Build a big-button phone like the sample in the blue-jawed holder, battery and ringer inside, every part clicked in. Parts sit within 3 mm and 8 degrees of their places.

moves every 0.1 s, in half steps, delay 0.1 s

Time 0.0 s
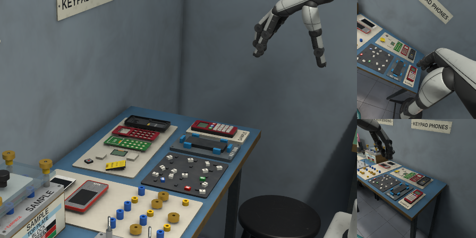C523 R575604612500600499411501545136t521485675i530648677m506649678r482650673l460647646e620549500

hold
B498495500
B494483500
B490469500
B486457500
B484451500
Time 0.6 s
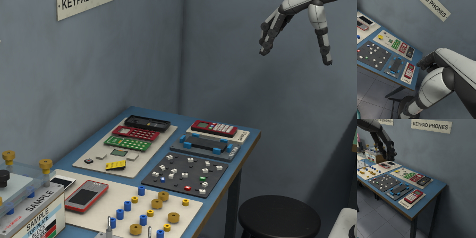C523 R582604618501600500411501545136t521485675i530648677m506649678r482650673l460647646e625549505

B483452500
B486460500
B491473500
B496488500
hold
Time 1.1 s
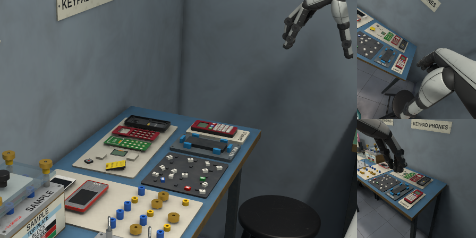C523 R598604635500600499411500545136t521484675i530648677m506649678r482650673l460647646e642549522

hold
hold
hold
hold
hold
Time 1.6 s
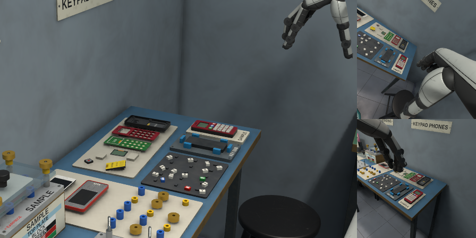C523 R598604634500600499411501545136t521484675i530648677m506649678r482650673l460647646e643549522

hold
Ri499500500m500493500r500499500
Ri496500500m500459494r500474501l501492504
Ri494500500m501425465r501432485l504456508
Ri493500499m503429440r503413443l509416484
Rm504460439r503441428l509421443
Rm502488464r502479442l506460436
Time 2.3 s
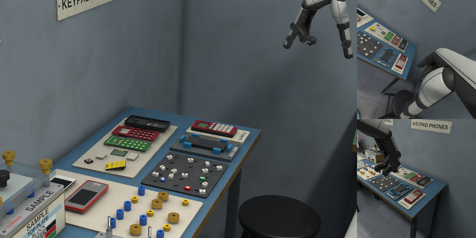C523 R598604634500600499411501545105t521484675i524647677m507574643r483578653l463596653e643549522

Rl501495462
Rm500499496l500502486
R498500501t500502501i500501500r500500497l501500494
R481502511t500503501i500499501
R457502523500498500500t500513503i500488503m500500497r500501496l501500496
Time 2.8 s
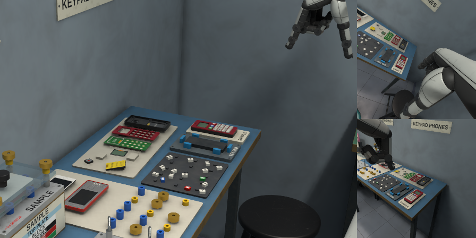C523 R598604634500600499411501545097t521485675i522643678m509562606r485557595l470556587e643549522

R427506538500496500500t500502501i499500500m500500499r501500500l500500499
R404508547501496502500i500505499r500500501
R389514542501494502500m500500502r500500502
R381518530503494503500m500500501l501500500
R379522515
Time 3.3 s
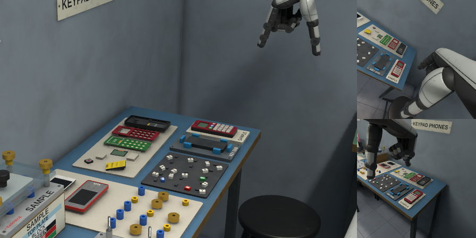C523 R577606644502600498409502542092t522489676i521643678m509562605r486557594l469555585e641547538

R379526503504498505500
R379532500502496506500
R381538501502496506500
R386546507503496503500
R387554512503496503500
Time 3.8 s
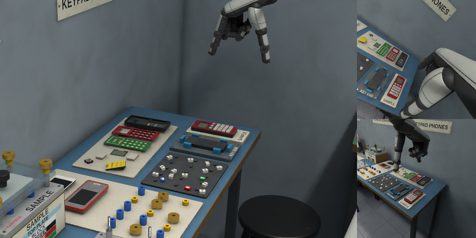C523 R544614646501600499408501538093t522488676i522643678m509562605r486557594l470555584e633548553

R391562516502496506500
R395566518502496506500
R399572520502496506500
R402576520501496504500
R408580518
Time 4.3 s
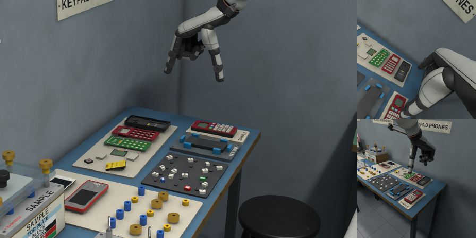C523 R514632651501600500406501534093t522488676i522643678m509562605r486557594l470555584e616555568

R412582517504498505500
R425576514504498505500
R439564512502498506500
R457546511
R471532506503498503500
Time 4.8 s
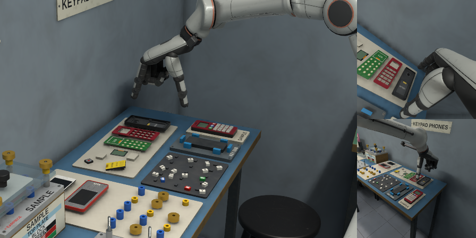C523 R492653655500600500405500532093t522488676i522643678m509562605r486557594l470555584e599567580

R486516502
R496504501
hold
hold
hold
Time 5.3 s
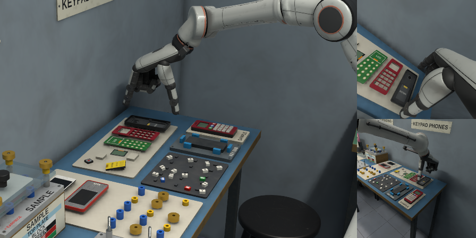C523 R487658656499600501405499531093t522488676i522643678m509562605r486557594l470555584e596571582

hold
R502496499
R503496497
hold
hold
hold
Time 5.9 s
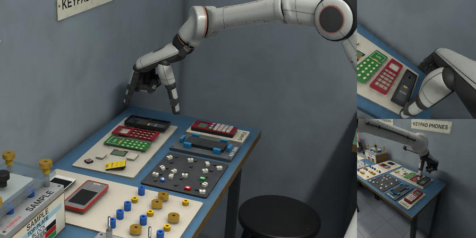C523 R488658656499600501405499531093t522488676i522643678m509562605r486557594l470555584e596570582

R499506498
R495516497500502500500
R495524494
R496528495
R500528497
R502526499
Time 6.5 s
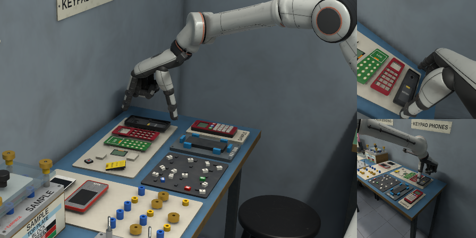C523 R486663655499600501405499532093t522488676i522643678m509562605r486557594l470555584e594572582

R502520499
R502516499
R502510499
R502506499
R502502499
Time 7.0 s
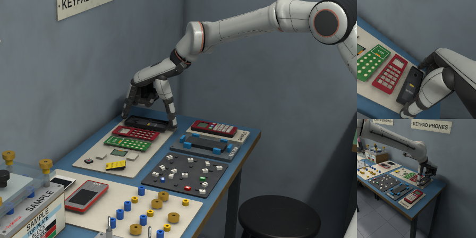C523 R486668655499600501405499532093t522488676i522643678m509562605r486557594l470555584e594573583

R502500499
Rt500504500i500499500
Rt500507500i500497500
hold
Rt500502501i500503499
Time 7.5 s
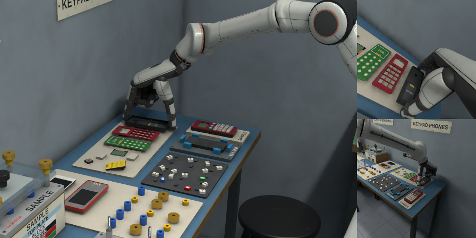C523 R486669655499600501405499532087t522492676i522639679m509562605r486557594l470555584e593573583

Rt500507502i499500500m500500498r500500498l500500499
Rt500512503i500496501m500499495r500500496l501500496
R502496499t500514502i500493501r500500496
R505480496t500512502i500492502m500500495r500500496l501501496
R512464490m500500495r500500496l501501496
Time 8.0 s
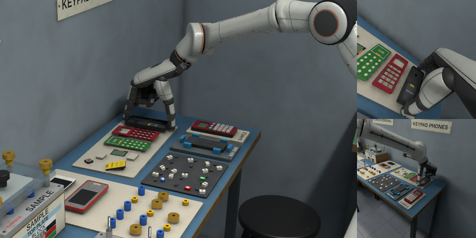C523 R486669655499600501405499532085t522493677i522638679m509561601r486557590l470556581e594572583

R535458473r500501496
R556464458500502500500m500500496r500501496l500501497
R571476448m500500496r500501496l500501497
R579486441499502498500
R583494437499502498500m500500496r499501496l500501497
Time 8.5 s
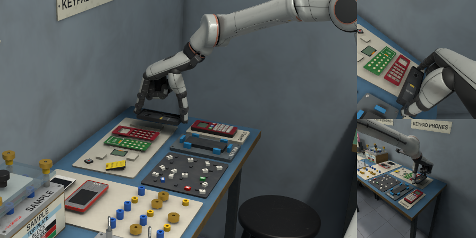C523 R497660647498600501406498533085t521493677i521638679m509562594r486558584l470557576e604562574

R582498436499502498500
R580504437497502497500m500501497r499502498l500501498
R577508440497502497500
R567510449m500502499r500502499l500501499
R555512459
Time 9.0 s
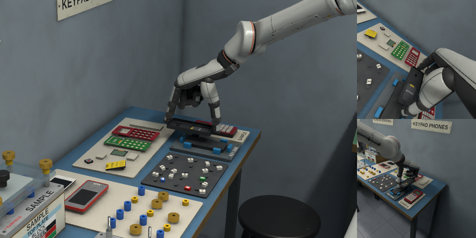C523 R521661629498600501407498535085t521493677i521638679m509563590r486559580l469559573e624550557

R536516472497500497500
R523516483
R510510494
hold
R502500499
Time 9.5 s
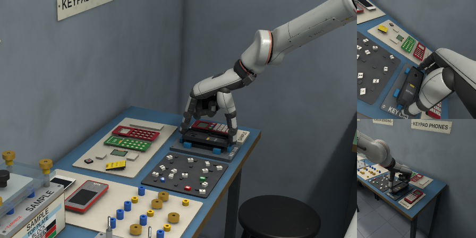C523 R528664623499600501407499536086t521493677i521638679m509564589r486560580l469560572e627549554

hold
hold
hold
R500502500
R498504501501500502500
R500504500
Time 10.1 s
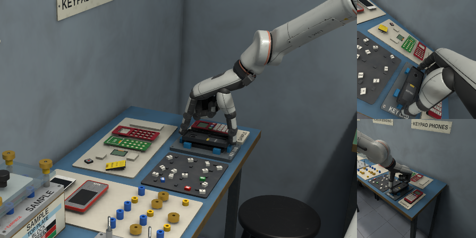C523 R528665623499600500406499535086t521493677i521638679m509564589r486560580l469560572e626549555

R502504499
hold
R500502500
hold
hold
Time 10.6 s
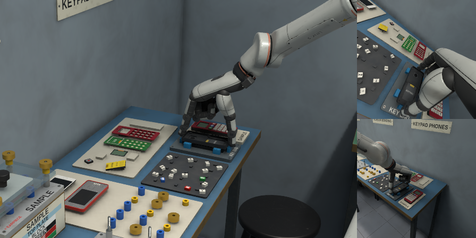C523 R528666623499600501407499536086t521493677i521638679m509564589r486560580l469560572e626549555

R502500499
hold
Rt500509501i500495501
Rt500503501i500498501
Rt500499500i500501500
Rt500499500
Rt500498500i500501500
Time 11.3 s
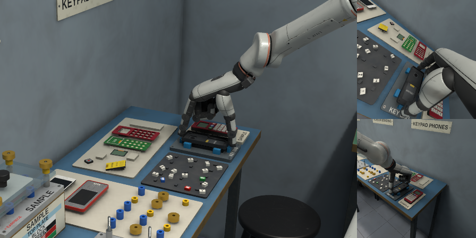C523 R528666623499600501407499535089t521492677i521640679m509564589r486560580l469560572e626549555

Rt500498500i500501500
hold
hold
hold
Rt501500500
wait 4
Rt500501500
Rr501500500l499500500
hold
hold
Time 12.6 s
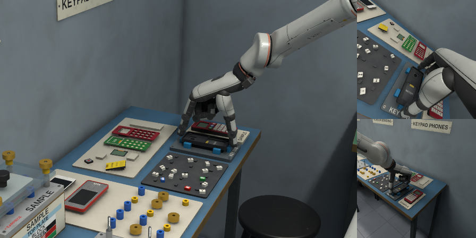C523 R528666623499600501407499535091t521489676i521641679m509564589r486560580l468560572e626549555

Rr499500500l501500500
hold
Rt500501500
Rt500502501
hold
Rt501503501
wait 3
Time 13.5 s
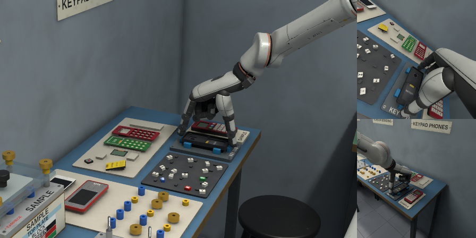C523 R528666623499600501407499535090t522490677i521641679m509564589r486560580l468560572e626549555

hold
Rt500502500
hold
hold
hold
Rt500503501
hold
Rt500504501
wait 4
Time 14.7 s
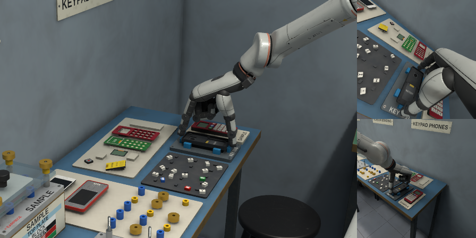C523 R528666623499600501407499535089t522492677i521641679m509564589r486560580l468560572e626549555

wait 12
R500498500
R500496500
R500492500
R502490499t500501501i500499500m500498516r500497514l502496512
R502488499t500499500i500494500
R502488499t500498499i500490499
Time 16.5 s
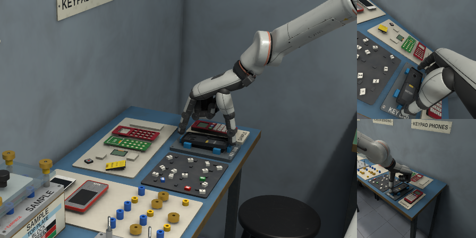C523 R528664623499600501407498535086t522493677i521639679m509562598r486557588l469556579e626549554

Rt500497499i500491499
Rt500499500i500500499
Rt500508501i500498501m500500499r500500499l500500499
R502498499499500498500t500503500i500497500m500500501r500500501l500500501
Rt500506499r500500501
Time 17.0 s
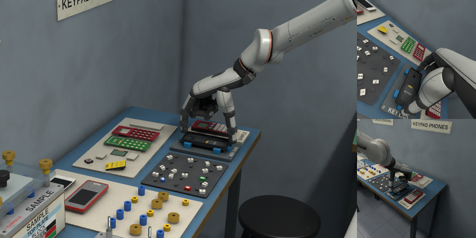C523 R528663623499600501407499536079t522496678i521630678m509562605r486557593l470555584e627549554

Rt500508499m500500501r500500501
Rt500510500
Rt500502500i500496500m500500499r500500499l501500499
R500500500t500501500i500499500l501500500
R500500500499500498500t500501500i500498500
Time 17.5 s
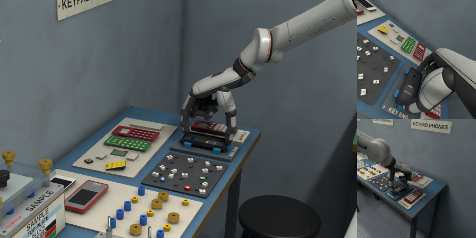C523 R528663623499600500407499536069t522503677i522625678m509562605r486557594l470555585e627549554

R502502499t500503500i500502500
R502506499
R502512499
R503516500
R503522500
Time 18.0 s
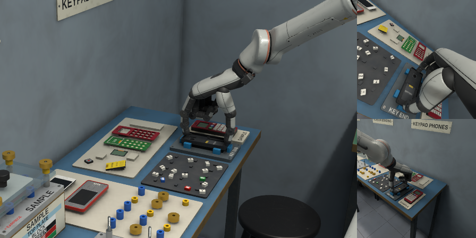C523 R527664623500600500407500536067t522505677i521625678m509562605r486557594l470555585e626549555

R502528499t499501500i500502500
R502532499t499502500
R503534497i500504500
R504536499499500496500t499504500
R504534499i499505500
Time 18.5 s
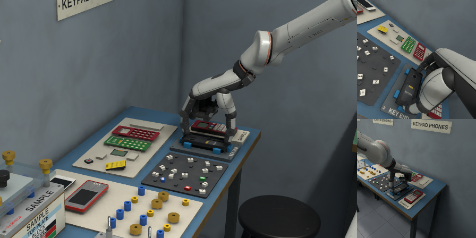C523 R527665623498600500407498536067t522504676i522624678m509562605r486557594l470555585e626549555

R503528497i499506500
R502520499t499504500
R503512500t499504501
R502502499
R502500499i500501500
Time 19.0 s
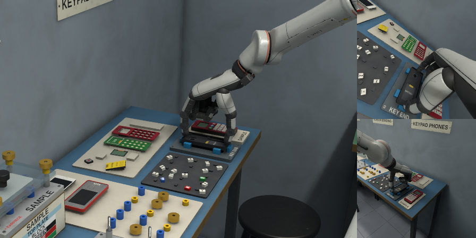C523 R528665623500600500407500536067t521506676i521629678m509562605r486557594l470555585e626549555

hold
Rt500502500
Rt501505500i501495501m500500499r500500499l500500498
Rt501509500i501490501m500500495r500500496l500500496
R500500500t501511500i501488500r500500496l501500496
R500498500t500508500i500492500m500500498
R502492499t500503500i500498500m500500502r500500502l500500501
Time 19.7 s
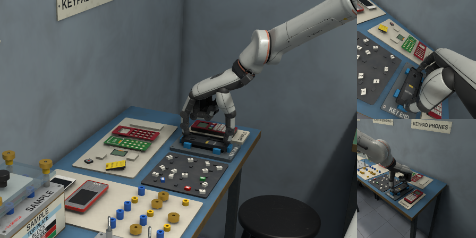C523 R528664623500600500407500536065t521508677i521627678m509562600r486557590l470556581e626549555

R499486498t500501500i500499500m500500505r500500504l500500504
R488476495501504502500t500505500i500494500m500500502r500500502l500500502
R474474488500508500500t500509500i500490500m500500496r500501496l500501497
R456480479500512500500t500512500i500489500m500500495r500500496l501501496
R441488474501514502500t500501500i500499500m500500503r500500502l500500502
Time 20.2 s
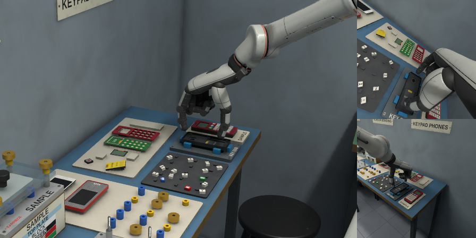C523 R523660621500600500408500540053t522515677i521618678m509562601r486557590l470556581e626549553

R434492472501516502500t500502500i500498500
R433494470500516503500t500504495i500493491
R434492472501516504500t500510487i500488486
R434492472501516504500t501510482i502489480
R436494470500514503500t500504490i502490487
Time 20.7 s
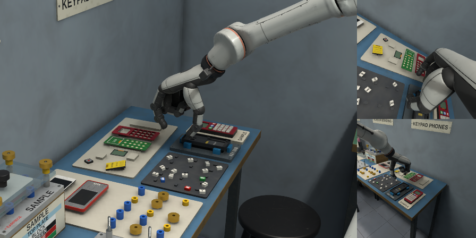C523 R505658614499600501415499553036t522526668i522605667m509562606r486557593l470556584e619550554

R436498470501514502500t501504490i502490493
R434498472501516502500t501509494i501490498
R434498472500516503500t502512495i502489500
R434500472503514503500i500495500
R436502470503514503500t501505500i501495500
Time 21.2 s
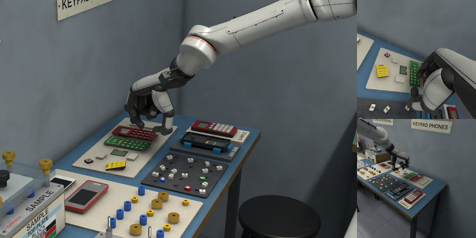C523 R486658606498600501424498565015t524539655i525589657m509562605r486557593l470556584e607554554

R436504470501516502500t500506500i500497500
R434504472500516503500t499497499i500498499
R436506473503514503500t500501498i500495498m500500497r500500498l501500498
R438506474503514503500t500502500i500499500m499500500r500500501l501500500
R440514472501512502500t501506501m500500501r500500501
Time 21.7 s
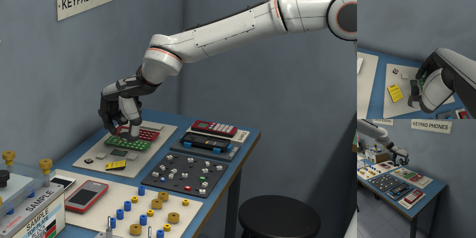C523 R468660598498600503434496575010t524542654i525585656m509562604r486557592l470556583e592562553

R444524477501510502500t501502500i500500501m500500502l500500501
R452538480500506503500t500503499i500497499m500500498r500500498l500500498
R459544482500504503500t500499500i500499500m500501500r499500500l500500501
R471540488t500501501i500501500l500500501
R479528491m500500502r500500501
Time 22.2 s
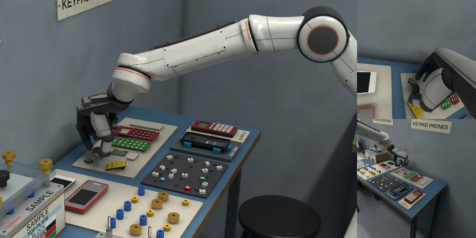C523 R453670592498600503440496580006t525546654i525585657m509562604r486557593l470556585e576575551

R492512496m500500501
R499502498
hold
hold
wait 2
R503498503
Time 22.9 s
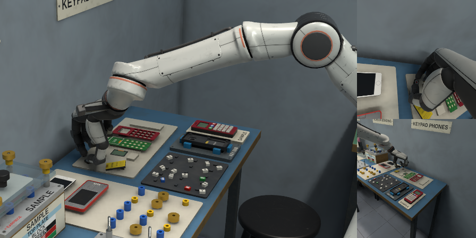C523 R451672591497600504440495580005t525547655i525586657m509562605r486557594l470556585e575576551

hold
R504496502
R504496502
hold
hold
R502502509
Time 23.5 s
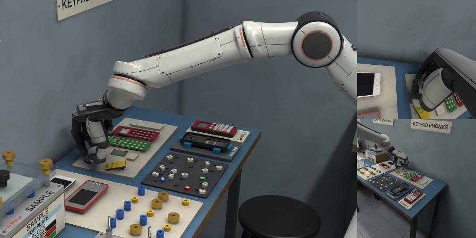C523 R452672592497600503440495580005t525547655i525586657m509562605r486557594l470556585e575576551

R501504517
R501508517
R503508513500500500500
R502508509
R501508504
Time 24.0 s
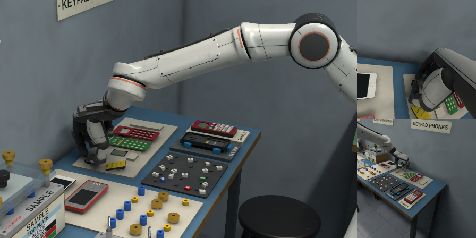C523 R451674595497600503440496580005t525547655i525586657m509562605r486557594l470556585e574577552

R503506500
R503504500t500503500i500497500
Rt499505500i500495500
Ri500495500
Rt500504500i501495500
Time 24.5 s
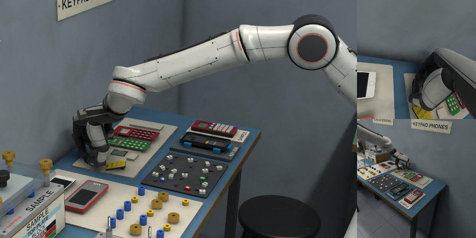C523 R451676595497600503440496580002t525550655i525584657m509562605r486557594l470556585e574578553

Rt501501498i501497498m500500499r500500499l500500499
Rt501503497i501496497m500500496r500500496l501500496
R504496502m500500495
R508474504t500505498i500495498m500500495r500500496l501501496
R519452507500498500500m500500495r500500496l501501496
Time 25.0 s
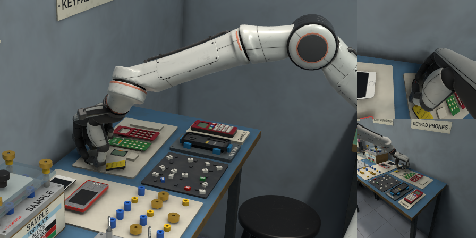C523 R451676595497600504440496580001t525549655i526583657m509562602r486557590l470556581e574578553

R544440521501492502500
R570448533501486502500m500500496r500501496l500501497
R590464542503482503500m500500496r500501496l500501497
R604480548503480503500
R608490550503478503500m500501497r499501497l500501498
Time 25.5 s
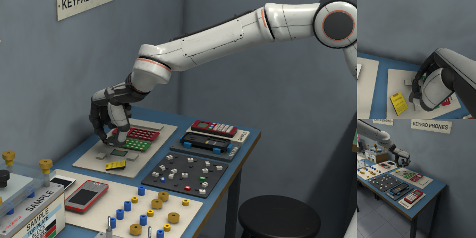C523 R465663602495600505433493574001t524549655i525582657m509562595r486558585l470558576e589564554

R606494551503478503500
R591498543503482503500r499502499
R578500536501486502500
R568502531501486502500
R557502528500488500500
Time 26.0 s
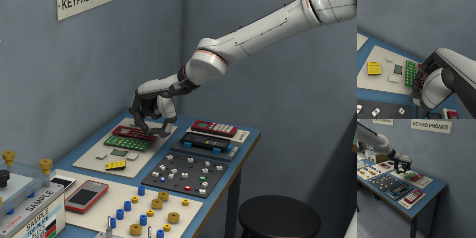C523 R491662614490599507420488559002t524549655i525582657m509563592r486559582l469559574e609554556

R544502521500492500500
R536502514500494500500
R536502514500494500500
R534502516500494500500
R535502517500494500500
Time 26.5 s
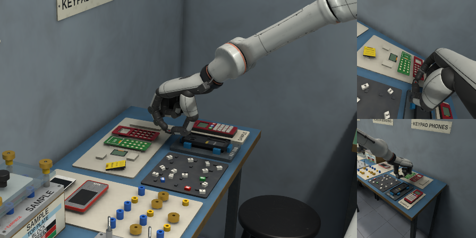C523 R503663620488599506416487552002t524549655i525582657m509563592r486559582l469559574e617551556

R537504516500492500500
R537506516501492502500
R535508517501492502500
R535508517501492502500
R534512516501494502500
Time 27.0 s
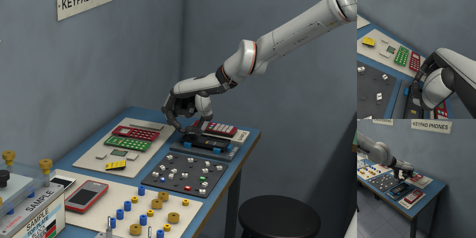C523 R512665624487599506413486546002t524549655i525582657m509563592r486559582l469559574e621550556

R530518514501496502500
R525520511500496500500
R512512505
hold
hold
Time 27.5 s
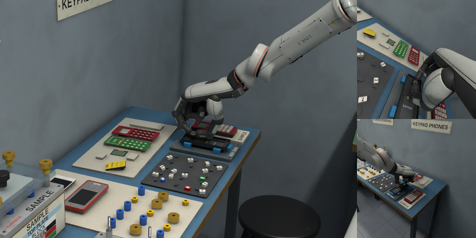C523 R518669628485599506411484543002t524549655i525582657m509563592r486559582l469559574e622550558

hold
hold
hold
R502500499
hold
hold
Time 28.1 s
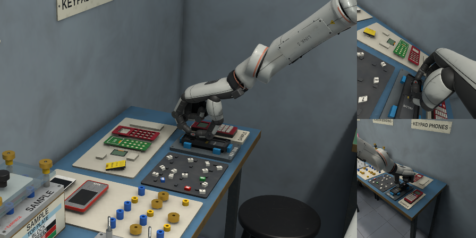C523 R518669628486599506411485543002t524549655i525582657m509563592r486559582l469559574e622550558

R502498499
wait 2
R502500499497498503500
R500502500491494505500
hold
R500500500497498503500
R502502499
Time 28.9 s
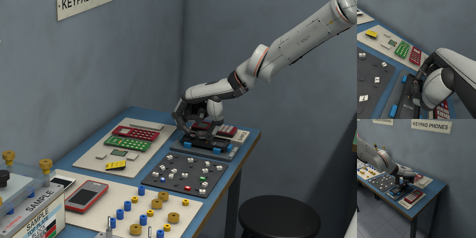C523 R518670627484599501410485541002t524549655i525582657m509563592r486559582l469559574e621551560

R502504499
R502504499
R502504499
hold
hold
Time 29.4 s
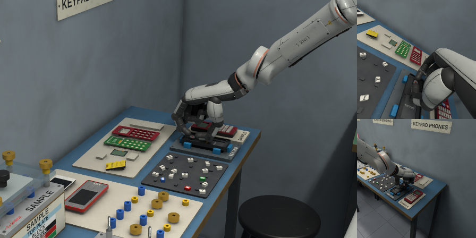C523 R518671627483599501410484541002t524549655i525582657m509563592r486559582l469559574e621551560

R501498502497500500500
R501496502496498498500
hold
hold
R502502499
